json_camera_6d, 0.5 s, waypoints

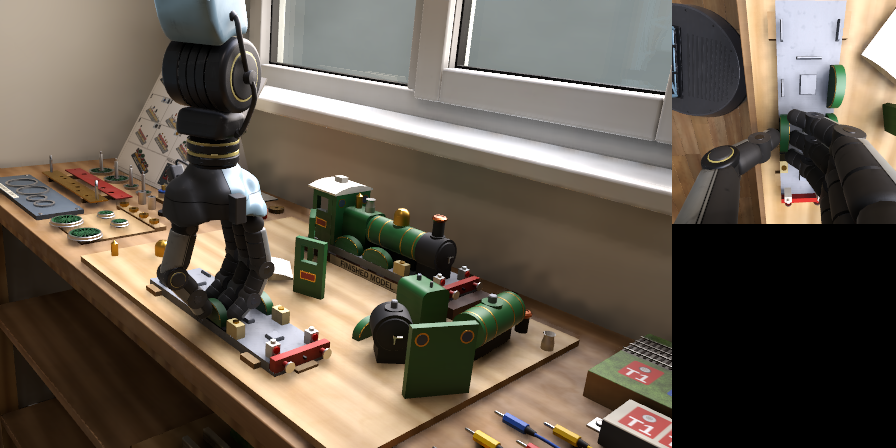R -152 93 813, -6 94 34, 79 -16 59, 8, tips 0 -16 175, 30 13 178, 0 15 178, -30 13 177. Camera 397, 7 -95 -30
{"arm": {"position": [-0.152, 0.093, 0.813], "rotation": [-0.610, -0.302, 0.733, 0.791, -0.164, 0.590], "gripper": 0.008, "thumb": [0.000, -0.016, 0.175], "index": [0.030, 0.013, 0.178], "middle": [0.000, 0.015, 0.178], "ring": [-0.030, 0.013, 0.177]}}

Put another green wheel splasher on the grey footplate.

{"arm": {"position": [-0.152, 0.096, 0.814], "rotation": [-0.609, -0.303, 0.733, 0.791, -0.164, 0.590], "gripper": 0.007, "thumb": [0.000, -0.015, 0.175], "index": [0.030, 0.012, 0.177], "middle": [0.000, 0.015, 0.179], "ring": [-0.030, 0.012, 0.177]}}
